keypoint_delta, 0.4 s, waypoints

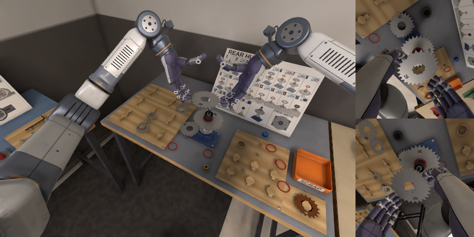R 128 297 462, -96 26 9, 26 97 3, 96, tips 15 -36 107, 21 130 106, 4 129 109, -12 131 104, -30 124 84. L 73 299 477, 90 23 -36, 20 -97 -14, 96, tips 15 37 106, 22 -129 107, 4 -131 107, -13 -131 105, -30 -124 84. Base. Head 13 45. Camera 594, 0 71 70, 100 0 0

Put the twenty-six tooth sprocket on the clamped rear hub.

R516539500501491499495493501t500500500i500499501m502489505r500500500l500501499 L529539500498491501506493499t500499501i500502501m502510506r500500500l500499499 B500500499
